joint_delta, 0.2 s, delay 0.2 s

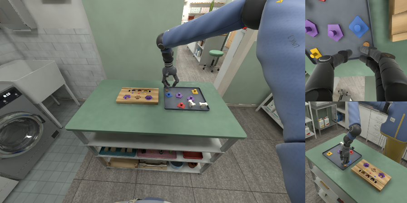R joints 116 11 -129 80 -71 23 82, 903 -108 64, 5 -19 -98, 33 93 -17, 20, tips 0 -22 177, 15 21 178, -15 20 178. Torso joints 593. Base. Camera 141 1 556, 74 4 -67, 6 -100 0

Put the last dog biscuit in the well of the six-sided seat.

R484484504482501497503504t500498500i500502500m500502500 B500500500
